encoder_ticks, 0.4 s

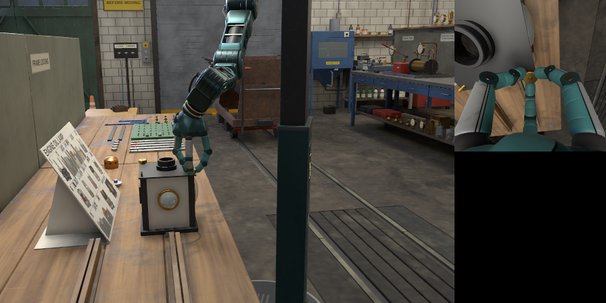R joints -93 51 39 -37 -104 -72, 118 523 184, 0 0 -100, -94 34 0, 17, tips 0 -17 151, 15 8 151, -15 9 152. Torso joints 827. Base. Camera -254 1669 517, 22 -95 -23, -97 -23 -1
991,2623,2493,1622,862,1230,17,0,-17,151,15,8,151,-15,9,152,827,0,0,2048

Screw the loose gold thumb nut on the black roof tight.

990,2629,2487,1622,860,1234,16,0,6,137,-13,-8,131,14,-9,130,827,0,0,2048
